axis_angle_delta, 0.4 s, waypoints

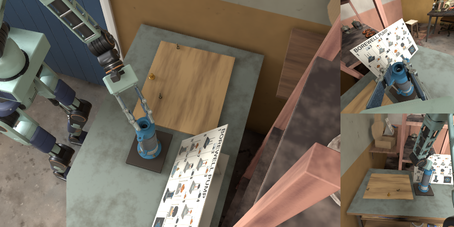R 575 -106 1056, 61 -58 -54, -69 -73 0, 37. Base. Camera 799 -537 2054, -13 43 -89, 97 25 -2

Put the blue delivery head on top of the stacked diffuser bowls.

position: 0.0 0.1 -1.3; rotation: -0.48 -0.87 0.12 0.1; gripper: 2.8
base: 0.0 0.0 0.0
